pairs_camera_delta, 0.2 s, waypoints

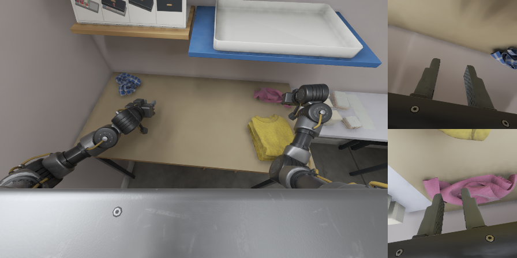R 475 -132 756, 17 -1 99, -97 -15 17, 26. L -215 -128 716, 15 -49 86, -99 -7 13, 36. Base. Head 0 60. Camera 1442, 0 -50 -87

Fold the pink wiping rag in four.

R: position x=+21 y=-5 z=+17 rotation rx=-3.0 ry=-0.3 rz=+2.5 | L: position x=+0 y=+0 z=+0 | base forward=+0 left=+0 turn_left=+0.0
